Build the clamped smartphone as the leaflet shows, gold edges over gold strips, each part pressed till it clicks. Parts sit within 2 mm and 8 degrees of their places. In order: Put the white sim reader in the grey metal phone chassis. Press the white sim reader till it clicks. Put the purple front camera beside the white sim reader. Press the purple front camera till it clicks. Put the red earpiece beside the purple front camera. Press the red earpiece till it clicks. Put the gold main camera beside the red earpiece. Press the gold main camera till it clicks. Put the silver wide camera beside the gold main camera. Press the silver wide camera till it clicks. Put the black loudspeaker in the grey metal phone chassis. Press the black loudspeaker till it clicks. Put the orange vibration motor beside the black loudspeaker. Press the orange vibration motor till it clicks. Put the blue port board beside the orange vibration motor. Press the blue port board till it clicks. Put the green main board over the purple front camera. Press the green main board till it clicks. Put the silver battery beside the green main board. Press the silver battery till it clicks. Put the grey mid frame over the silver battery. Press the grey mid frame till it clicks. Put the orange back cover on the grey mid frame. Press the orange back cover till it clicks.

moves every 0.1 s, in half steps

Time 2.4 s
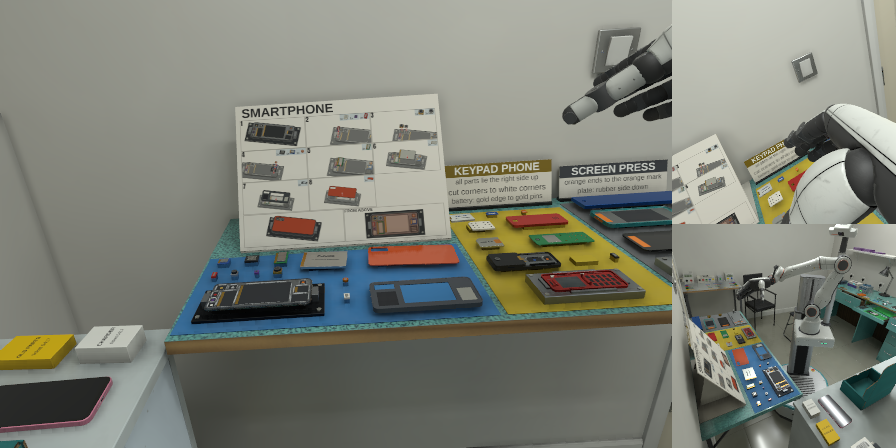C523 R581520391439554557565492576136t521485675i530648677m506649678r482650673l460647646e533465255

hold
R500504500
R500516500e500516500
R498530500e500534498
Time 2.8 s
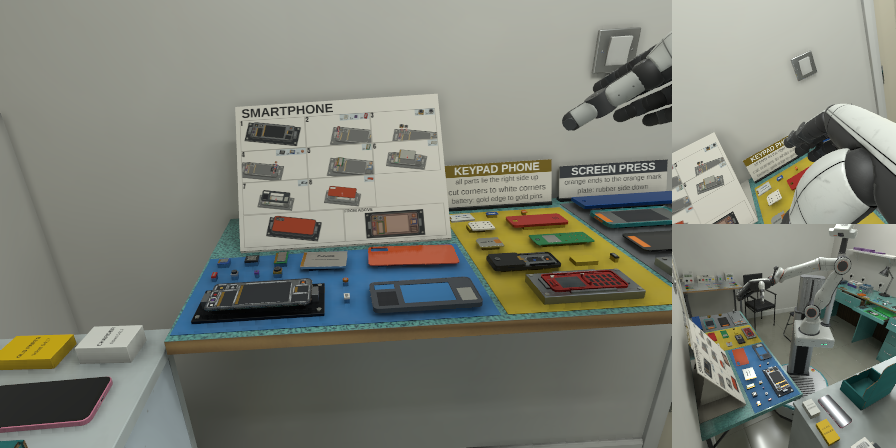C523 R581522391439554557565492576136t521485675i530648677m506649678r482650673l460647646e533466255

R498542500e500542500
R498552502e504540503
R500548502e502540502
R500542500e500540500
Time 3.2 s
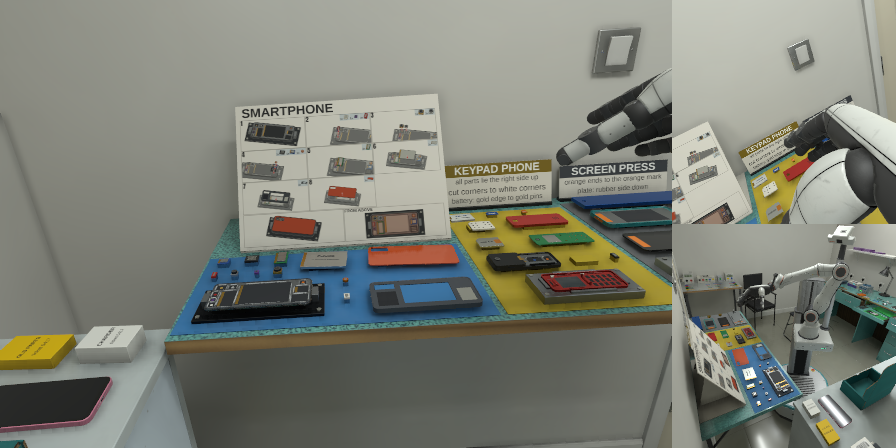C523 R581532391439554557564492576136t521485675i530648677m506649678r482650673l460647646e534475255

R500538500e498540500
R498540500e500540500
R498536500e498540498
R500538500e500540500
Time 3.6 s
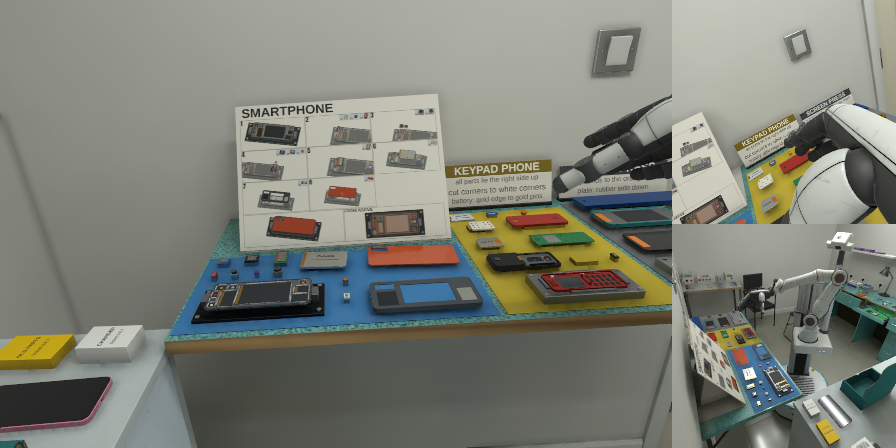C523 R581542391439554557565492576136t521485675i530648677m506649678r482650673l460647646e533483255

R500536500e498542500
R500524500e496540497
hold
hold
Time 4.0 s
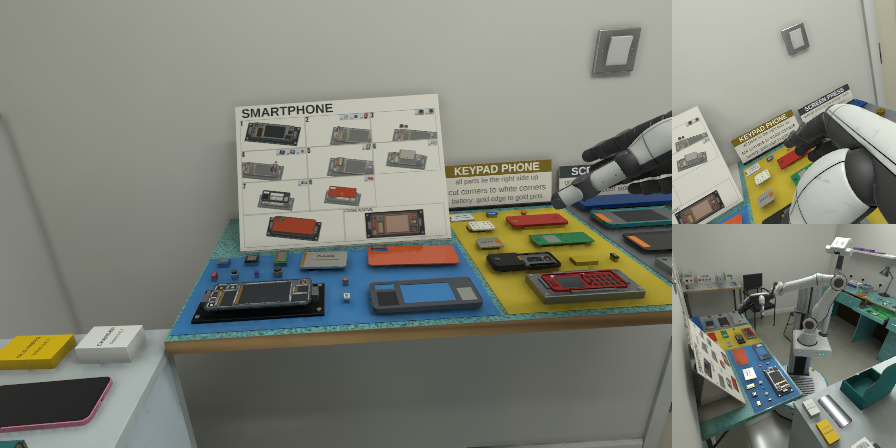C523 R581546391439554558565492576136t521485675i530648677m506649678r482650673l460647646e533491255

hold
R498502502
hold
hold
Ri498500500m500486500r500495501
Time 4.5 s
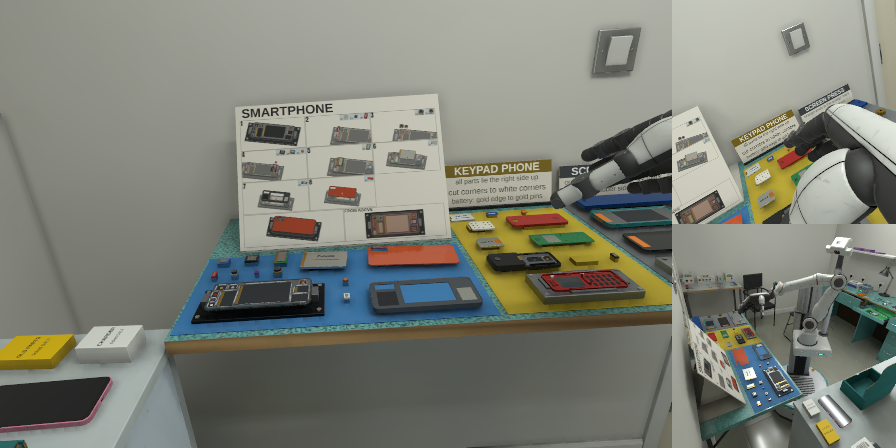C523 R581546391439554557565492576136t521485675i530648677m506649678r482650673l460647646e533491255

Ri495500500m500451489r500467498l501482507
Ri493500499m502423457r502420471l506440504
Ri494500499m503436437r503419436l510414471
Rm503469450r502453429l507435437
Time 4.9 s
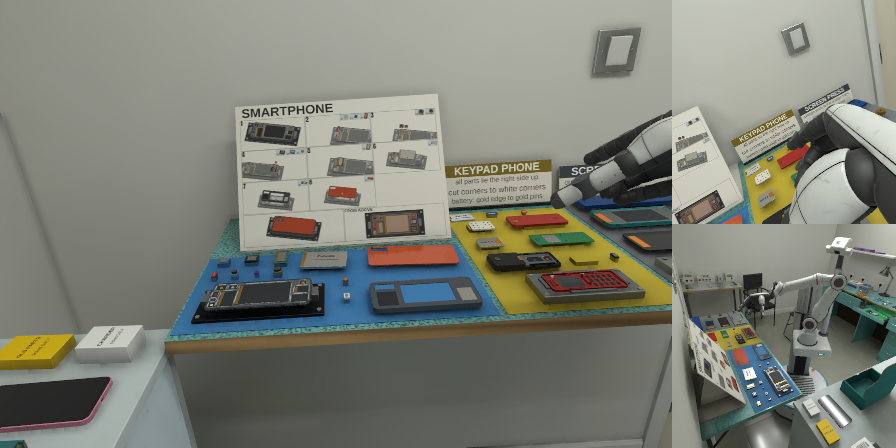C523 R581546391439554557565493576103t521484675i523648676m507569634r484568640l467580646e533491255

Rr501489455l503475441
Rm500498490r501500485l500500472
Rm500500493r501501496l501501495
Rl501500497
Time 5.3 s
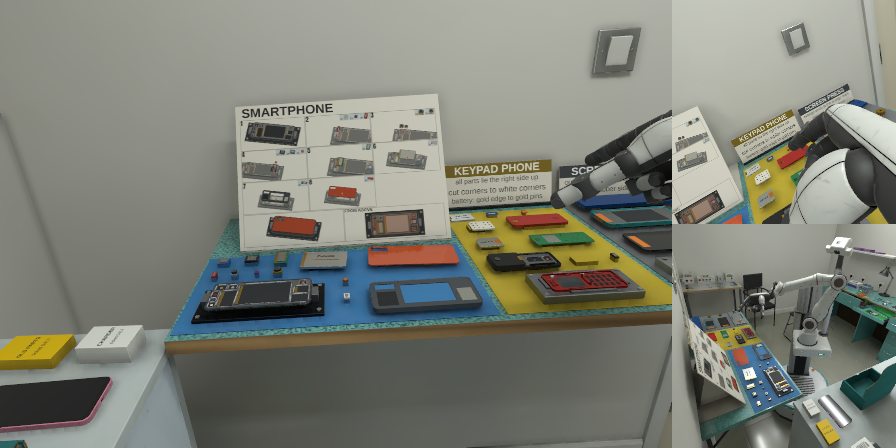C523 R581546391439554557565492576099t521484675i522648676m508562607r486557595l469555589e533491255

hold
Rt500502501i500491502r500500499l500501497
R494500501498498500500t500507501i500485502
R485502503498494500500t500512501i500483501
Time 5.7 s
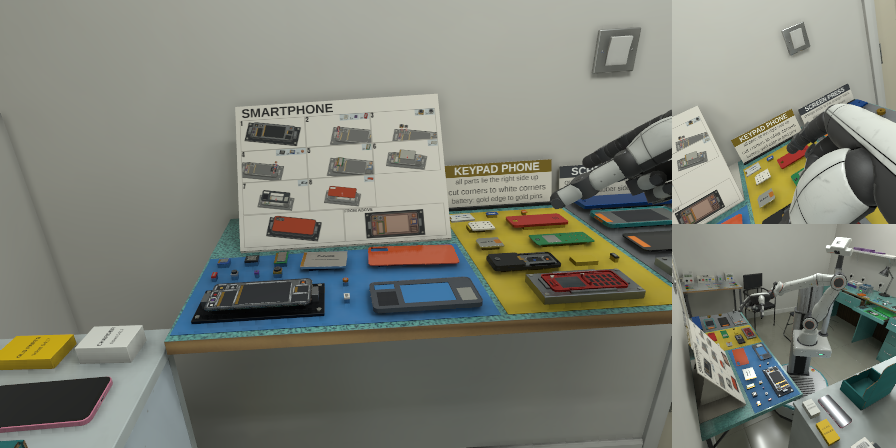C523 R581546391439554557564493576096t521485676i522642677m508562606r486557594l469555585e533491255

R472502506494490499500t500513501i500487500
R460504508490486498500i500488500
R443506508488480498500i500487500
R429508509484476497500t500503498i500487498
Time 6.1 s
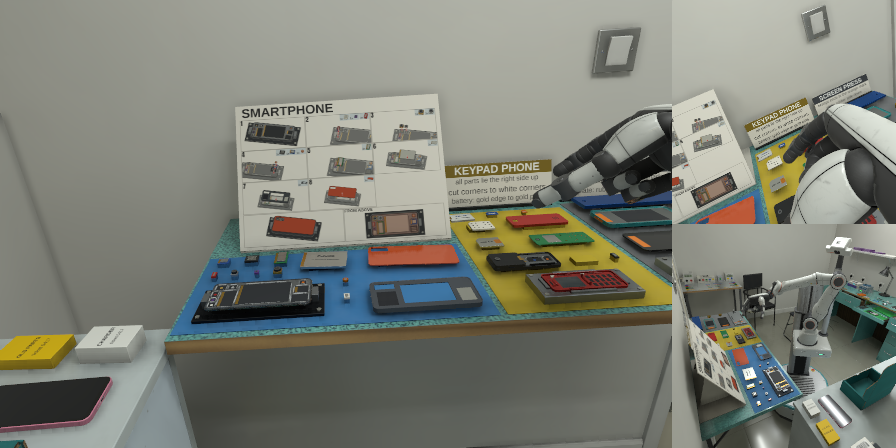C523 R571547392434559546555497583070t522500677i522620678m508562606r486557594l469556585e536490254

R421510508481472494500t500509499i500487490
R415510505480470490500t500511500i501487482
R414512500476470487500t500513500i502489482
R419514497476472487500t500512500i502490490
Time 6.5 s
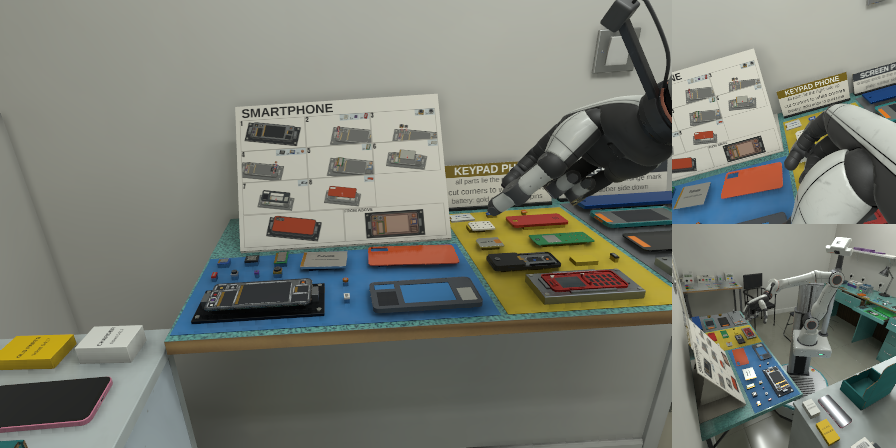C523 R553551391431569521537508593048t522512677i523601660m508562606r486557594l469556585e544489254

R426514495479474485500t500511496i502490497
R430512493479474483500t500510490i501490500
R434510492480476479500t501511482i501489500
R440512494482480478500t501512483i500494500
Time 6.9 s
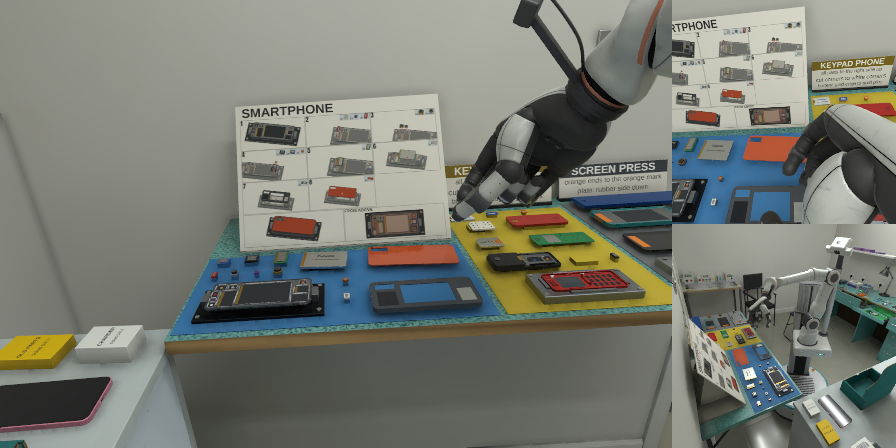C523 R538554388440580497521520596026t523528666i525589657m508562605r486557594l469556585e551487258

R446510495487484477500t501509489i500496500
R449508498489486475500t501508496
R451504500491486476500t501506499
R454504503493488474500t501505499i500498499
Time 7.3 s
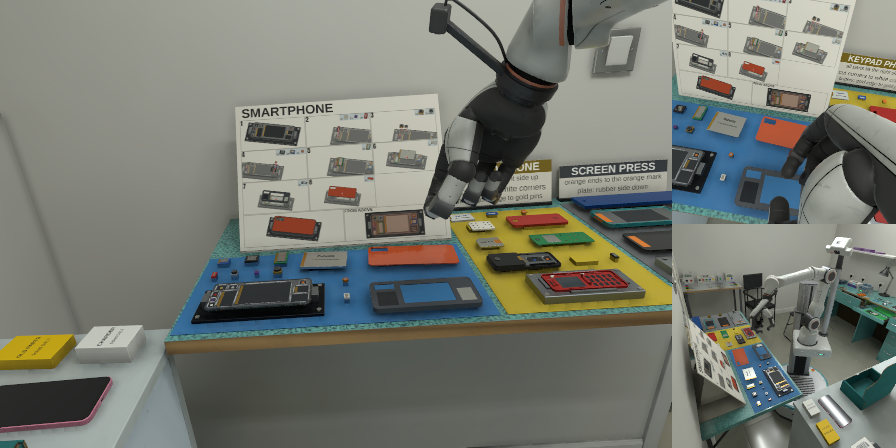C523 R527557387457589483515526595013t524539655i525586657m508562605r486557594l469556585e556486263

R458502505498492473500t500505499
R455502509501492474500t500505500
R454500513505492475500t500504500i501499499
R454502517507494475500t501504500
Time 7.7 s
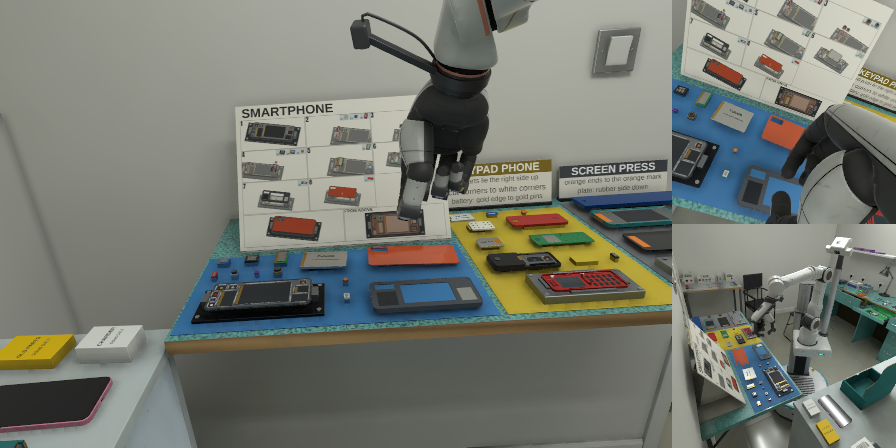C523 R519558389477595481515523596007t524545655i525585657m508562605r486557594l469556585e559485269

R451502518513496476500t501500499i501498499l501500499
R447508519517496477500t501504498i501494498m500500498r500500498l501500497
R447514518516496481500t500499500i499500500m500500501r499500500l501500500
R450524516515494487500t500505499i500497499m500500499r500500499l500500499
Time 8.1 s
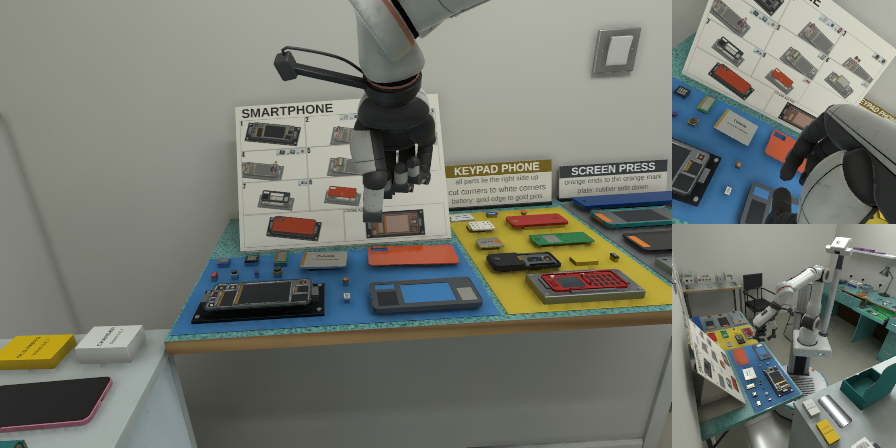C523 R509560394495599491515510598002t525548653i526582655m508562604r486557593l470556584e559484275

R459532510514494491500t499501501i499503501m500500501r500500501l500500501
R467540503511496494500
R478546499509496498500
R487548495
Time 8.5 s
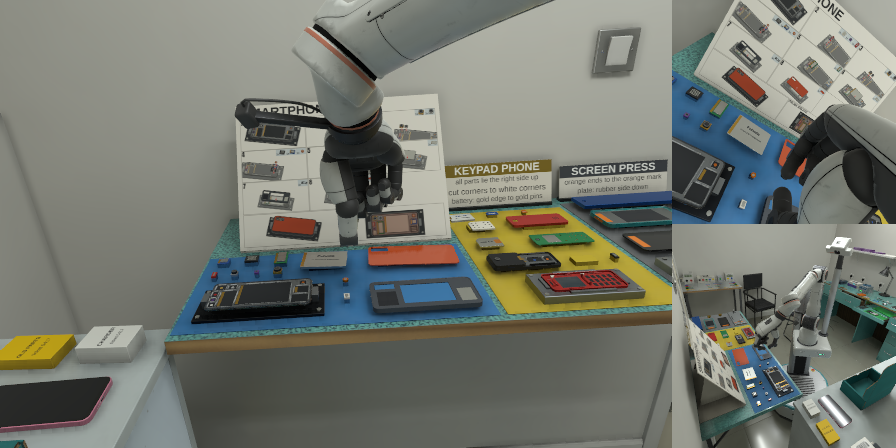C523 R502567396501600499512501599002t524549654i526584656m509562605r486557593l470556584e557484278

R493540492502498502500
R497532493
R501522496
R501514496
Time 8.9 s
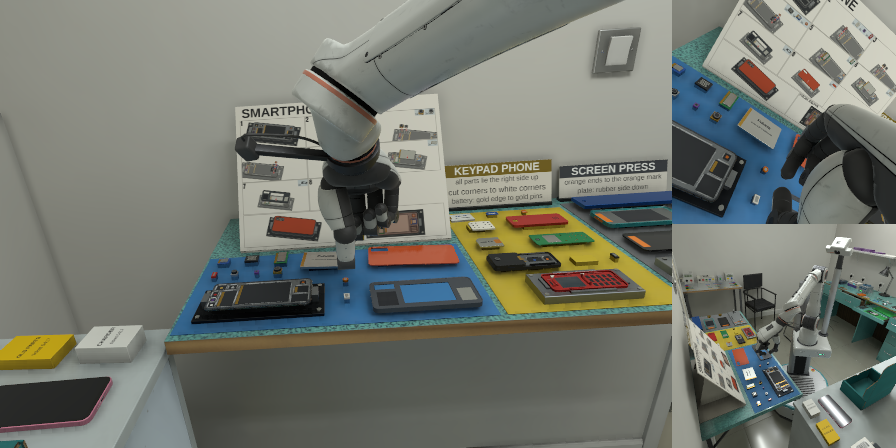C523 R500576395500600500511500599003t524549654i526585656m509562605r486557593l470556584e557484279

hold
hold
hold
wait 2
R500518500
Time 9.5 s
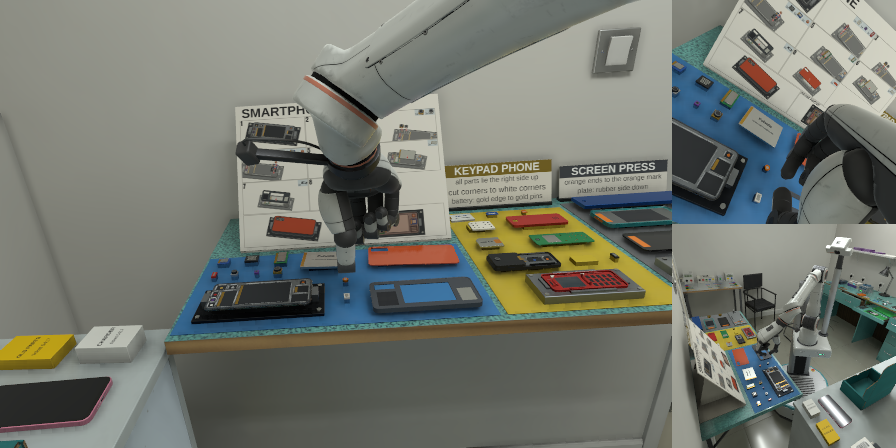C523 R500576394500600500511500599003t524549654i526585656m509562605r486557593l470556584e557484279

R498536498
R498544498
R496540497
R498540498500502500500
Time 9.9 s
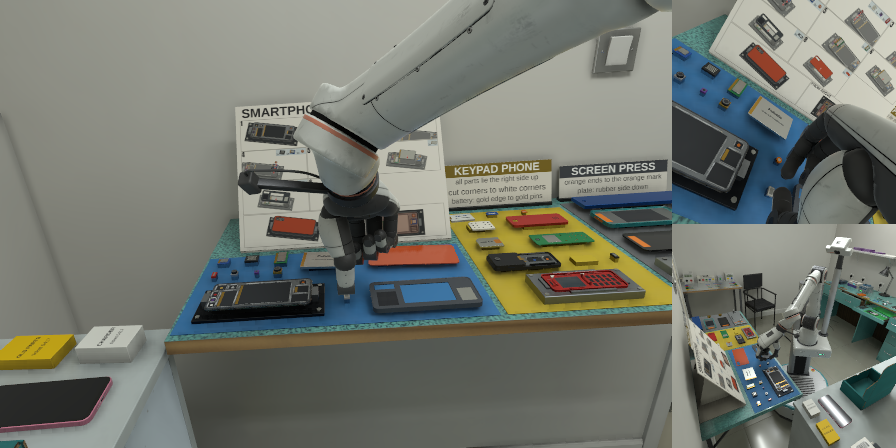C523 R499586394500600500511500599003t524549654i526585656m509562605r486557593l470556584e555484281

R498538500
R498526500
R500514498
R502506498
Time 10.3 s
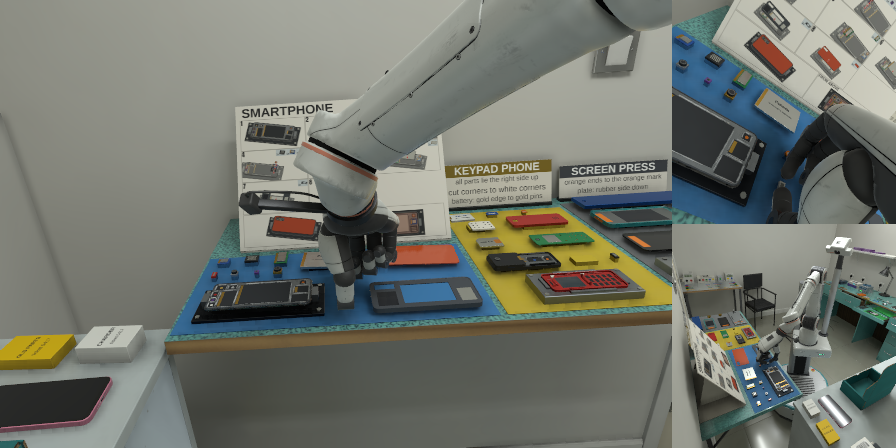C523 R499591394501600500511500599003t524549654i526585656m509562605r486557593l470556584e553484284

hold
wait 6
Rt500505501i501496501
hold
Ri500495500
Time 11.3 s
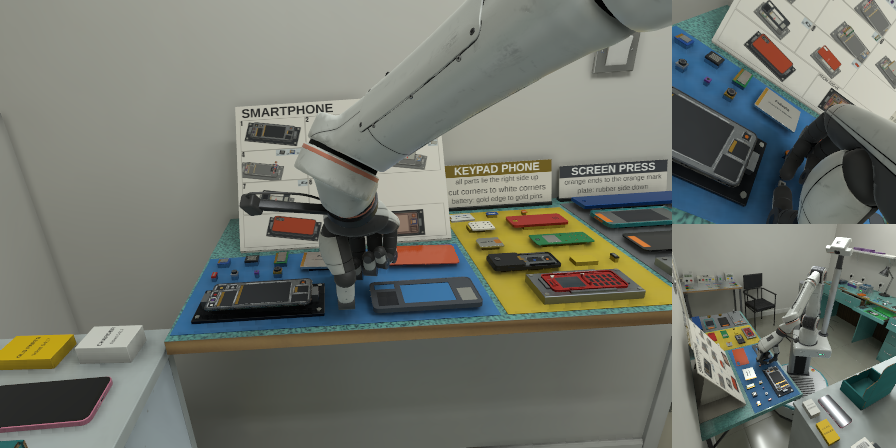C523 R499592394501600500512500599000t524552655i526583657m509562605r486557593l470556584e553484284

Rt500504500i500494500
Rt500499499i499499499
Rt500502498i500497498m500500499r500500499l500500499
Rt501503497i501496497m500500495r500500496l501500496
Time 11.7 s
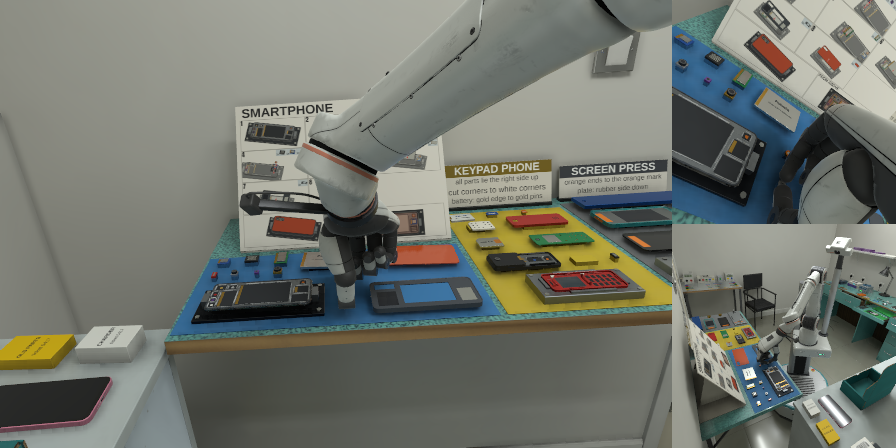C523 R499591394501600500512500599000t524553655i526580657m509562605r486557593l470556584e553484284

Rt501504498i501497498
R500496500i501496498m500500495r500500496l501501496
Rm500500496r500500496l501501496
R500492498m500500496r500501496
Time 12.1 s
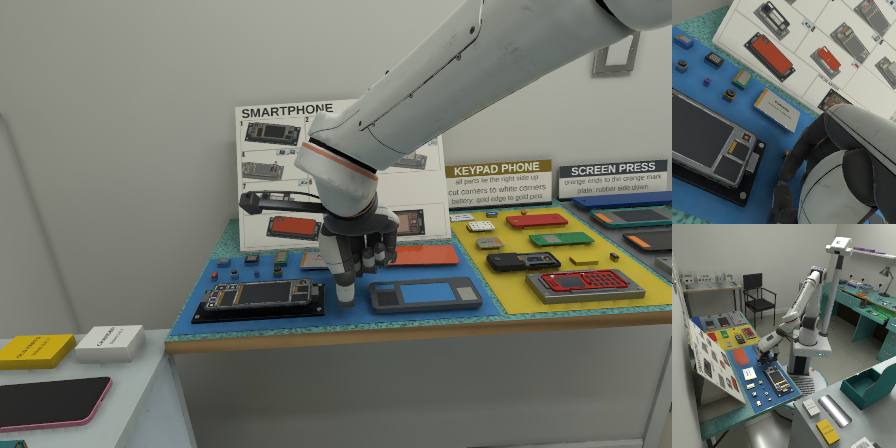C523 R499591394501600500511500599000t525553655i526580657m509562598r486557588l470557579e553484284

R500486498m500500496r500501496l500501497
R500480500m500500496r499501496l500501497
R500478500
R502482498i500496498m500501497r499502498l500501498
